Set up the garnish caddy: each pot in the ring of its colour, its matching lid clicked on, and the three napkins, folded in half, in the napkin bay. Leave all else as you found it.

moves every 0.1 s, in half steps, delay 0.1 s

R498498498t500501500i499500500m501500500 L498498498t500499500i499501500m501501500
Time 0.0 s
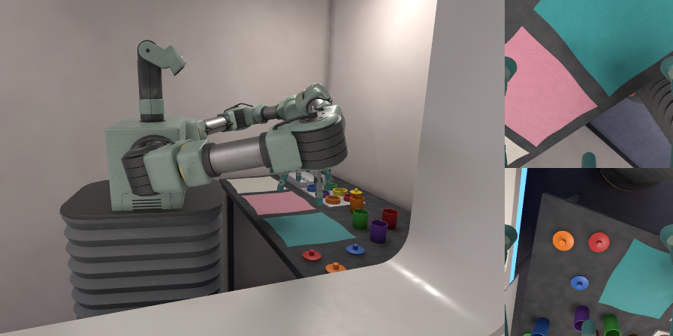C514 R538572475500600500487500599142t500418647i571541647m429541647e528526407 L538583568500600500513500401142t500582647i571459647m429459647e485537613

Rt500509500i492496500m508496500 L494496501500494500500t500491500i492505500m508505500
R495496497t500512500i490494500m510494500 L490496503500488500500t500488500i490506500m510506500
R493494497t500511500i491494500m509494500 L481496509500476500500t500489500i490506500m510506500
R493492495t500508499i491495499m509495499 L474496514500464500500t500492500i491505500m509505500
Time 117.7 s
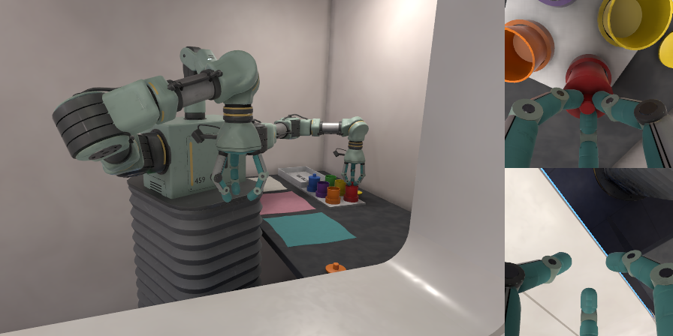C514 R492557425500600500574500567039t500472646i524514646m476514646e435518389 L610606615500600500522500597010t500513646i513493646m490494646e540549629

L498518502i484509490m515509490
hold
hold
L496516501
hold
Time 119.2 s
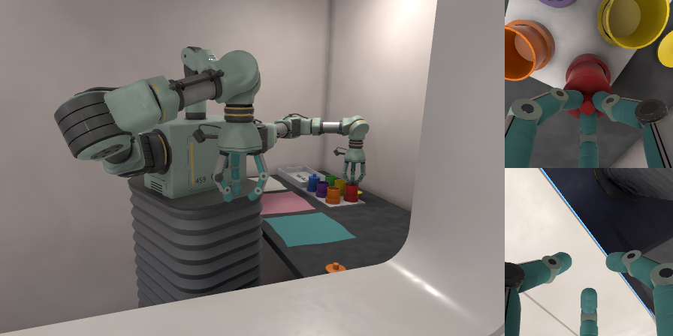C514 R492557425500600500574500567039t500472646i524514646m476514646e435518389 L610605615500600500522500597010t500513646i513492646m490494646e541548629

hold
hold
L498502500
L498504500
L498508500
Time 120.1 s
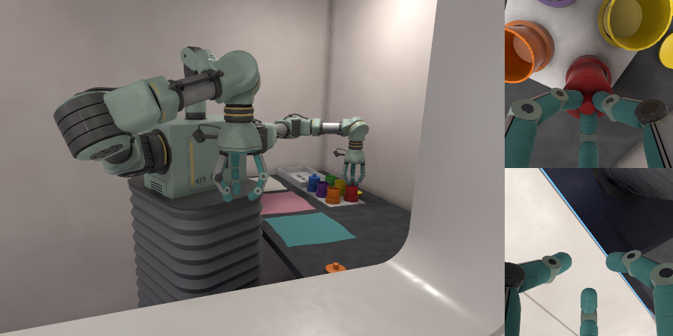C514 R492557425500600500574500567039t500472646i524514646m476514646e435518389 L610606615500600500522500597010t500513646i513492646m490494646e540548629

Lt500490496i488507494m512507494
Lt500497499i496503498m504502498
L498498500t500501500i501500500m499500500
Lt500502500i502499500m498499500
Lt500503500i502499500m497499500
Lt500504500i503498500m496498500
Lt500509500i507496500m491495500
Lt500510500i508495500m490495500
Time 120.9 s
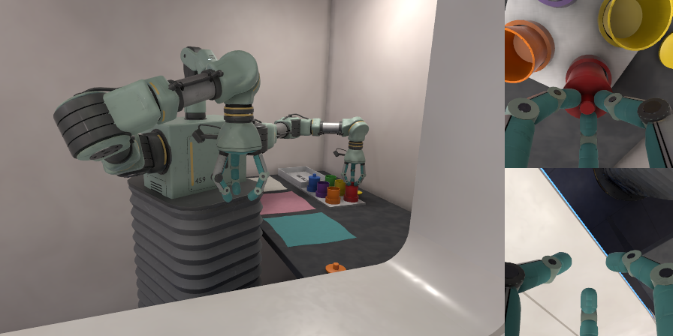C514 R492557425500600500574500567039t500472646i524514646m476514646e435518389 L610606615500600500522500598016t500515646i515491646m487493646e541548629

Lt500509500i508496500m491495500
Lt500507501i506497501m493496501
Lt500502501i501500501m497499501
Lt500496499i496502499m504502499
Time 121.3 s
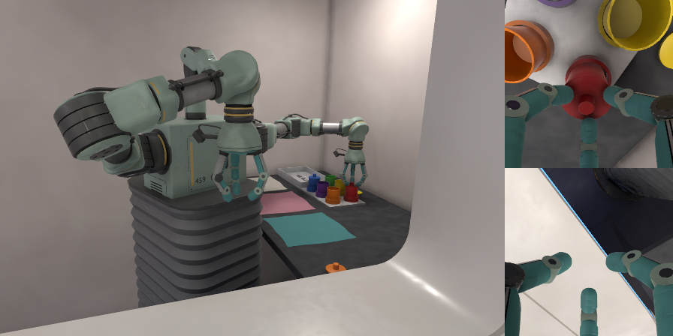C514 R492557425500600500574500567039t500472646i524514646m476514646e435518389 L610606615500600500522500598036t500526646i523487646m478488646e541548629

Lt500490497i489506496m511507496
Lt500486494i484509492m517510492
Lt500489496i487508494m516509493
Lt500493498i492505497m509505497
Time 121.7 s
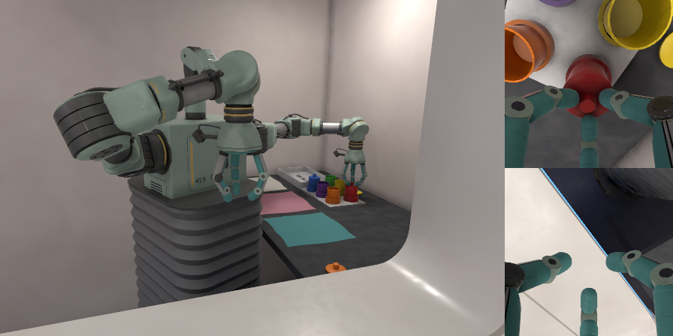C514 R492557425500600500574500567039t500472646i524514646m476514646e435518389 L610606615500600500522500597018t500518644i514492643m486492643e541548629

Lt500500501i501500502m499499502
Lt500502501i503498502m496498502
Lt500501500i501499500m499499500
Lt500499499i499501499m501501499
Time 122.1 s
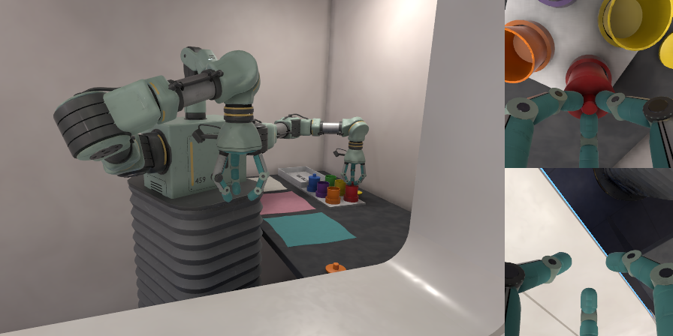C514 R492557425500600500574500567039t500472646i524514646m476514646e435518389 L610606615500600500522500597014t500517644i513492643m488493643e540548629

Lt500500499i499501499m501501499
Lt500502500i501500499m499500499
Lt500504500i503498499m497498499
Lt500510501i509495501m491494501
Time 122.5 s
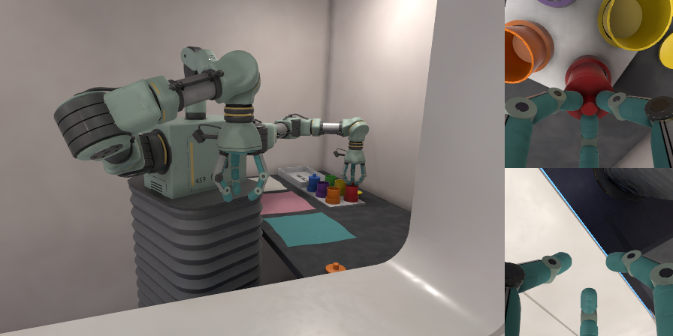C514 R492557425500600500574500567039t500472646i524514646m476514646e435518389 L610606615500600500522500598015t500517643i514492643m488494642e541548629

Lt500514502i513492503m486491503
Lt500512503i512493504m486492504
Lt500508502i509495503m490494503
Lt500504501m494497502
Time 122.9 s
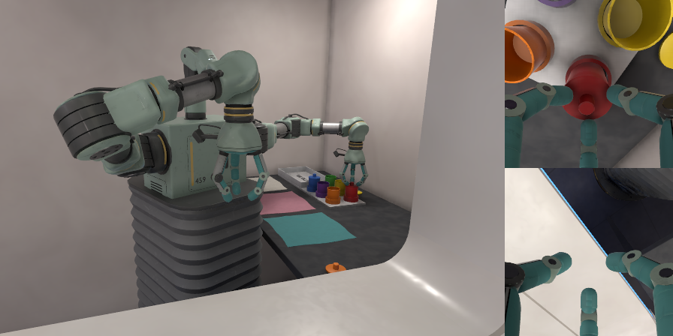C514 R492557425500600500574500567039t500472646i524514646m476514646e435518389 L610606615500600500522500597042t500530645i525486645m476486644e541548629

Li503498501m497498501
hold
Lt500501500
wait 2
L496486501t500492500i493504500m507504500
L496472501500498500500t500498500i497502500m502501500
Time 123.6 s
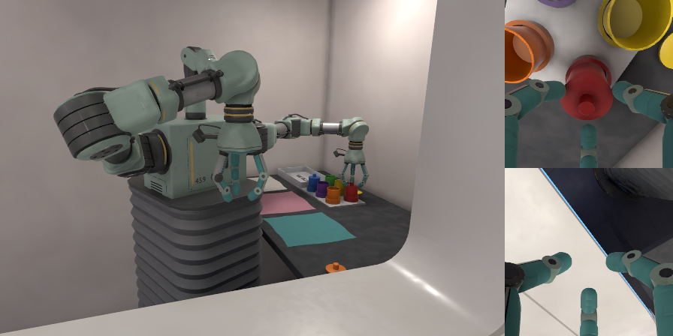C514 R492557425500600500574500567039t500472646i524514646m476514646e435518389 L610606615500600500522500597053t500535646i530483647m470483646e540548629

L499454504500496500500t500494499i491505498m508505498
L501446510502492498500t500495500i495503500m504502500
L510452529502480498500t500496500
L519468548502468498500t500496501i498501501m502501501e517494491
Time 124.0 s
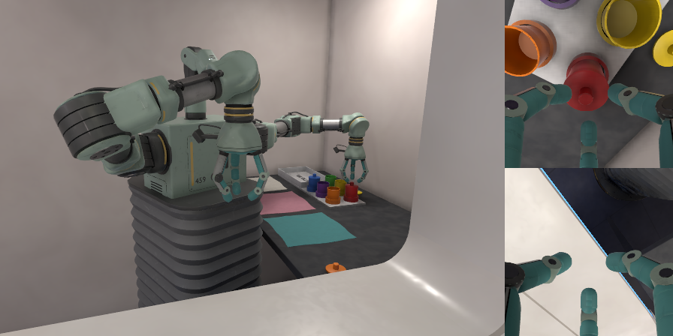C514 R492557425500600500574500567039t500472646i524514646m476514646e435518389 L610601615500600500520500598039t500528646i523487646m477486646e541546629

L525484561502458498500t500498499i497502499m503502499e523502489
L530492566501454496500t500492497i490506495m510506496e527508488
L530496568501454496500t500498499i497502499m502502499
L528496569501454496500t500495499i494504498m505503498
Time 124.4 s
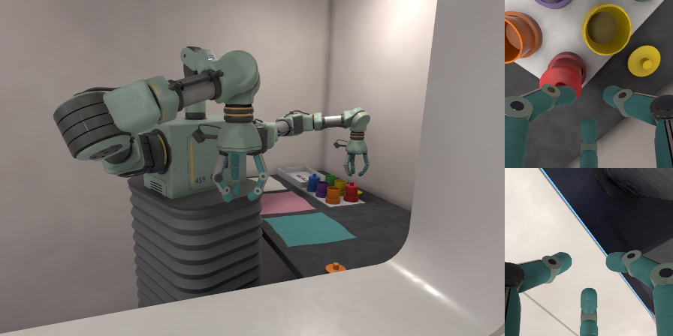C514 R492557425500600500574500567039t500472646i524514646m476514646e435518389 L614597624501600501500499600029t500524645i519489645m481489645e543545627

L528498569503454495500t500503502i505497503m496498503
L528498569503454495500m496498502
L528504569503454495500
L528516565501456496500
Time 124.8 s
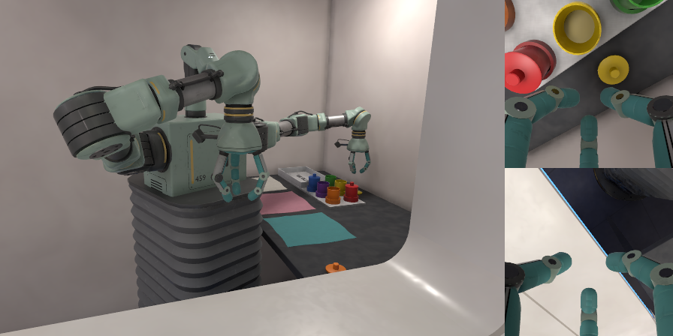C514 R492557425500600500574500567039t500472646i524514646m476514646e435517389 L620597636503600502473499596027t500523646i518490646m481489646e548545624

L519544548501468496500
L510570527502480498500
L502578512e509540491
L499572504
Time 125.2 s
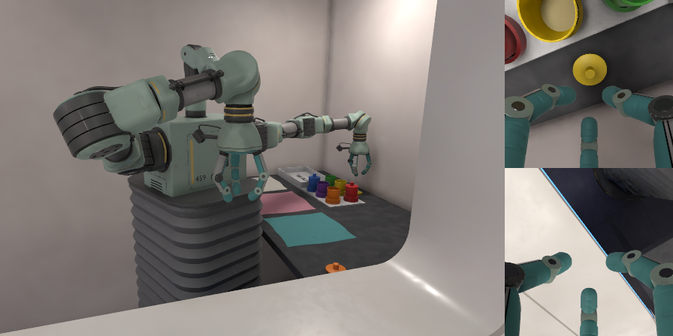C514 R492557425500600500574500567039t500472646i524514646m476514646e435517389 L624604644504600503454499589031t500524646i520488647m479488646e554547620

L498558500500500498500
L498542500
L496524501
hold
